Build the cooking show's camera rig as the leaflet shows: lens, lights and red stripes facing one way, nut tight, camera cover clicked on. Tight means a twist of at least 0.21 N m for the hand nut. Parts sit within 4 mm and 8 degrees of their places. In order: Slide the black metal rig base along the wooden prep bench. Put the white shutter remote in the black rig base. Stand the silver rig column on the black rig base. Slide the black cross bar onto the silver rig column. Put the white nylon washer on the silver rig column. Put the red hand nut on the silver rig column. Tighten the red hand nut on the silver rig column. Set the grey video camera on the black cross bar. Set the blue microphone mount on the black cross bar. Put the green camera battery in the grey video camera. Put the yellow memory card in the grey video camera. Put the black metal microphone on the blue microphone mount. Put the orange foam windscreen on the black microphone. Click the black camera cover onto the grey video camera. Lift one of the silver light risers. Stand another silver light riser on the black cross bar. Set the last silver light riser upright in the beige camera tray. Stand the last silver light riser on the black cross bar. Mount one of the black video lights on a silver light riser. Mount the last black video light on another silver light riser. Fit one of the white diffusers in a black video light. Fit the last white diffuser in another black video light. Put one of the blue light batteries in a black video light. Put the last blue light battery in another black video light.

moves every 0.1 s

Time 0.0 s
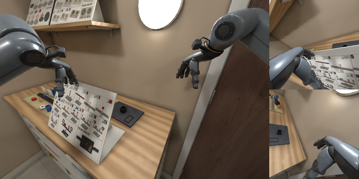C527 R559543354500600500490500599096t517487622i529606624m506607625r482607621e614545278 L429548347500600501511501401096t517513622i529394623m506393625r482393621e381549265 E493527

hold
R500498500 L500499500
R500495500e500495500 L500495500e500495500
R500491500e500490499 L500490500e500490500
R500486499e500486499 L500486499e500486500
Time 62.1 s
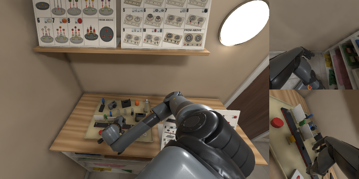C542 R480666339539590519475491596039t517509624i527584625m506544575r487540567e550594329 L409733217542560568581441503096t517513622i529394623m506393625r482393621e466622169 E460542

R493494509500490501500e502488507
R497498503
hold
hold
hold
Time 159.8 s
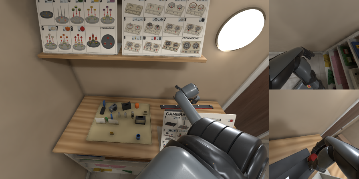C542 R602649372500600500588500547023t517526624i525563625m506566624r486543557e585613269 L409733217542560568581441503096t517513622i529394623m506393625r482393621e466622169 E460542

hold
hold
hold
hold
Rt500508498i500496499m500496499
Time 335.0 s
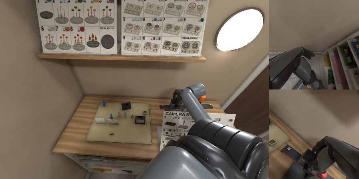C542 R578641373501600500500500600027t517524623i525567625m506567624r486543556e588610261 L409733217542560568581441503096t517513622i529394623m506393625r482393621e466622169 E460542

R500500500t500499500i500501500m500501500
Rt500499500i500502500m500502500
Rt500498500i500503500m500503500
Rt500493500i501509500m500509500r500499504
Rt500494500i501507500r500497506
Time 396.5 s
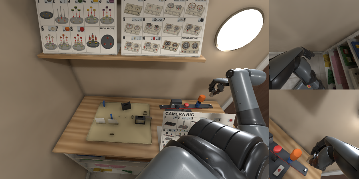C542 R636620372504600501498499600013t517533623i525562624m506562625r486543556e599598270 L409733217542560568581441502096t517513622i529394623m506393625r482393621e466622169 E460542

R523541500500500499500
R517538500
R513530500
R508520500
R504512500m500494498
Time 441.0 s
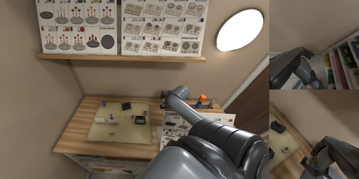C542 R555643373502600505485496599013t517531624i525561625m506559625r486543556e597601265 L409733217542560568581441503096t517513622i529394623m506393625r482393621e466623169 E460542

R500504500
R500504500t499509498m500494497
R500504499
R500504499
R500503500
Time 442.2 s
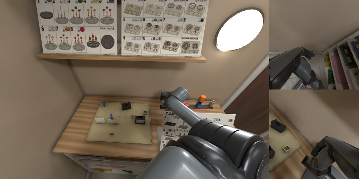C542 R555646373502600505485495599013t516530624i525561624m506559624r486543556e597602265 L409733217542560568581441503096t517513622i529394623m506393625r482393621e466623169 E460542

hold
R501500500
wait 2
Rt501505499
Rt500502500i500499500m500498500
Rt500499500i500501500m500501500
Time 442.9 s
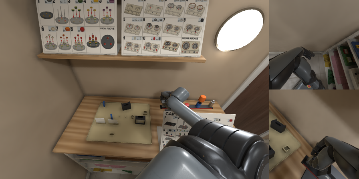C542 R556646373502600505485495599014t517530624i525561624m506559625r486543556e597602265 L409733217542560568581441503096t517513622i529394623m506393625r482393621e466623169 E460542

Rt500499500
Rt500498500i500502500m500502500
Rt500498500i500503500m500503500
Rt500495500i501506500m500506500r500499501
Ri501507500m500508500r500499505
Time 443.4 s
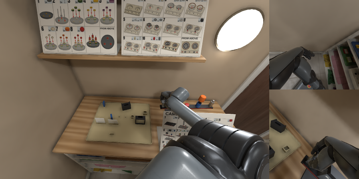C542 R556646373502600505485496599021t516527624i525565624m506563625r486543557e597602265 L409733217542560568581441503096t517513622i529394623m506393625r482393621e466623169 E460542

Rr500497506
Rr500498507
Rr500499505
Rr500500504
R500499500
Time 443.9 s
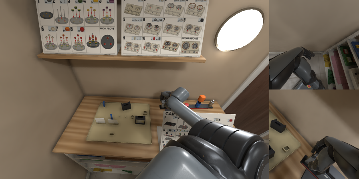C542 R556646373502600505486496599030t516524624i526570624m506570625r487540565e597602265 L409733217542560568581441503096t517513622i529394623m506393625r482393621e466623169 E460542

R500493500
R500486500
R500478499
R498472499t500499500i500501500m500502500
R488479499499502500500t500493500i501507500m500508500
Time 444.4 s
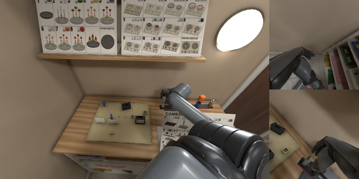C542 R555637373502600505486495599031t516523624i526570624m506570625r487541566e599600266 L409733217542560568581441503096t517513622i529394623m506393625r482393621e466623169 E460542

R476493498499504500500t500490500i501510500m500511500e496504514
R467513499499504500500
R464528500499505501500
R463534500498505501500
R463534500499505500500
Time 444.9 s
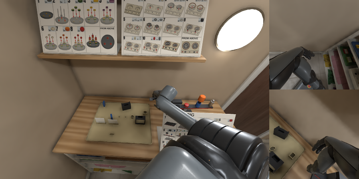C542 R538645372502600502494498600050t516514624i527580624m506581625r487541566e592607273 L409733217542560568581441503096t517513622i529394623m506393625r482393621e466622169 E460542

R463534498499505501500
R463534495499505501500
R464532493499505501500
R466530490499504501500
R474525486499503501500
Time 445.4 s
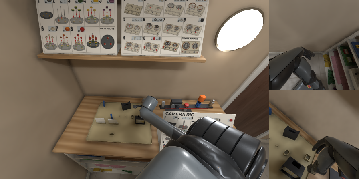C542 R519663369501600500504500600051t516514624i527580624m506581625r487541566e577618276 L409733217542560568581441503096t517513622i529394623m506393625r482393621e466622169 E460542

R482519483500503500500
R490513485500502500500
R496507489
R499503494
R499502497
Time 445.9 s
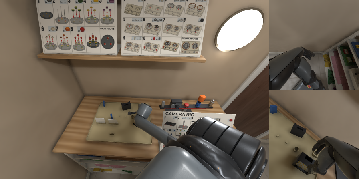C542 R513669363501600500506500600051t516514624i527580624m506581625r487541566e573620272 L409733217542560568581441503096t517513622i529394623m506393625r482393621e466623169 E460542

Re502499501
hold
hold
hold
hold
R500506500500501500500
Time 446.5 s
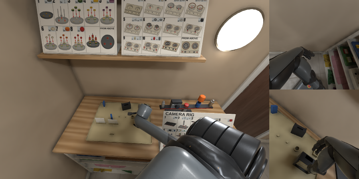C542 R513669363501600500506500600051t516514624i527580624m506581625r487541566e574620273 L409733217542560568581441503096t517513622i529394623m506393625r482393621e466622169 E460542

R500512499
R499519499
R499523500
R500520500
R500514500
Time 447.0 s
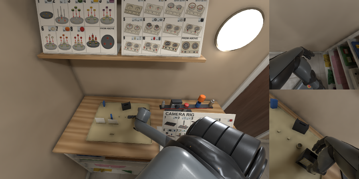C542 R513679362501600500507500600051t516514624i527580624m506581625r487541566e572621272 L409733217542560568581441503096t517513622i529394623m506393625r482393621e466622169 E460542

R500508500
hold
hold
Rt500505500i500497500m500497500
Rt500507500i500495500m500495500
Rm500495500
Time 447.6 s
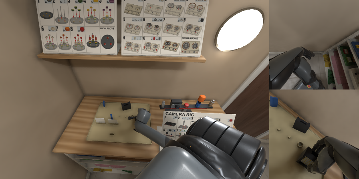C542 R513681362501600500507500600045t516517624i526578624m506579625r487541566e571621271 L409733217542560568581441503096t517513622i529394623m506393625r482393621e466622169 E460542

Rt500505500i500495500m500494500
Rt500505500i500496500m500494500
Ri500496500m500494500
Rt500505500i500496500m500494500
Rt500500499i500496500m500500499
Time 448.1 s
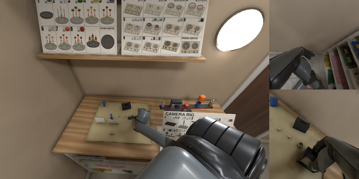C542 R513681362501600500507500600033t516523624i526572625m506571625r487541566e571621271 L409733217542560568581441503096t517513622i529394623m506393625r482393621e466622169 E460542

Rt500502499i500501500m500498499
Rt501511497i500497499m500495498r500500499
Rt502520495i499493498m500490497r500500497
Rt503525493i499489497m500488496
Rm500488496r500500497
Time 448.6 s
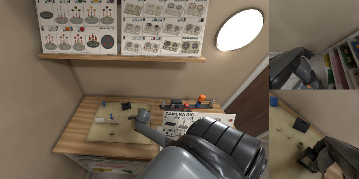C542 R513681362501600500507500600029t517525623i526571624m506570624r487541564e571621271 L409733217542560568581441503096t517513622i529394623m506393625r482393621e466622169 E460542

Rt502523494i499489498r500500497
R500499500m500488496
R500498500r500500497
R500496500
R500494500r500501497
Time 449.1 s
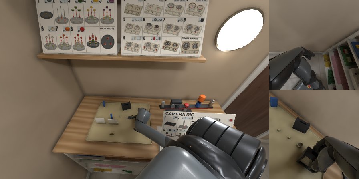C542 R513680362501600500507500600029t517525623i526571625m506570624r487541560e571621271 L409733217542560568581441503096t517513622i529394623m506393625r482393621e466622169 E460542

R500493500
R500493500
R500493500r500501498
hold
hold
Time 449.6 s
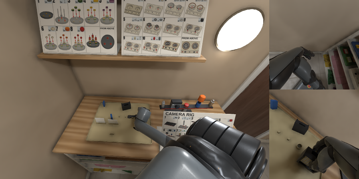C542 R513677362501600500507500600029t517525623i526571625m506570624r486542557e572621271 L409733217542560568581441503096t517513622i529394623m506393625r482393621e466622169 E460542

hold
R501492501e504497503
R501484503
R503477508
R506471513500499500500
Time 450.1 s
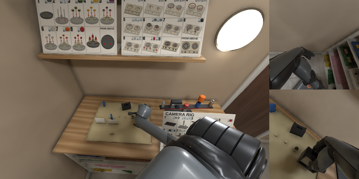C542 R514670365501600500507500600029t517525623i526571625m506570624r486542556e573620273 L409734217542560568581441503096t517513622i529394623m506393625r482393621e466623169 E460542

R513465516501499500500
R520460516501499500500
R524458511e518488508
R526456507500498500500
R527456505
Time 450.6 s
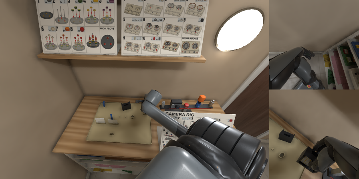C542 R525647371500600501504499600029t517525623i526571625m506570624r486542556e581615277 L409733217542560568581441502096t517513622i529394623m506393625r482393621e465623169 E460542

R528456504501499500500
R528456503501499500500
R528457502500498499500
R532464503501498499500
R536473503501498500500
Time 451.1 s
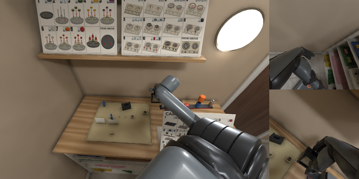C542 R542626373500600503501497600029t516525623i526571625m506570624r486542556e589608276 L409733217542560568581441503096t517513622i529394623m506393625r482393621e466623169 E460542

R536486503501498500500
R531497504
R522502503500499500500
R513503503e505496494
R507502502e504497497
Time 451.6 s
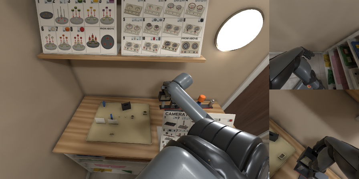C542 R554624374500600503499497600029t516525623i526571625m506570624r486542556e593605271 L409733217542560568581441503096t517513622i529394623m506393625r482393621e465623169 E460542

R503501501
hold
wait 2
R501500500
hold
hold
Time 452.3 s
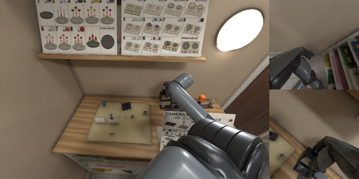C542 R556625375500600503499497600029t516525623i526571625m506570624r486542556e594605271 L409733217542560568581441503096t517513622i529394623m506393625r482393621e466622169 E460542

hold
R498500499500501499500
R497502499500502499500
R496503500500502499500
R497504500
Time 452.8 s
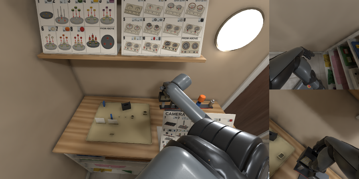C542 R555626374501600503501497600029t516525623i526571625m506570624r486542556e593606271 L409733217542560568581441503096t517513622i529394623m506393625r482393621e466622169 E460542

R499505500
R500505500
R501504500
R500503500
R500503500
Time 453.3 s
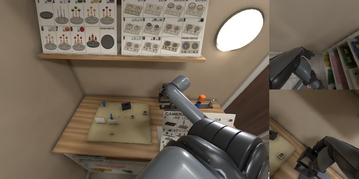C542 R554628375501600503501497600029t516525623i526571625m506570624r486542556e592606271 L409733217542560568581441503096t517513622i529394623m506393625r482393621e466622169 E460542

R500504500
R500504500
R500504500
R500504499
R500504499
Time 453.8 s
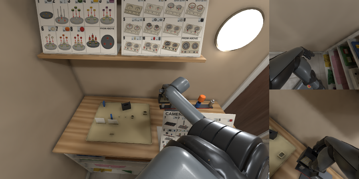C542 R554631375501600503501497600029t516525623i526571625m506570624r486542556e592607270 L409733217542560568581441503096t517513622i529394623m506393625r482393621e466622169 E460542

R500503500
R500503500
R500502500
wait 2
R500500500t501512497i500493498m500494498
Rt500501500i500499500m500499500
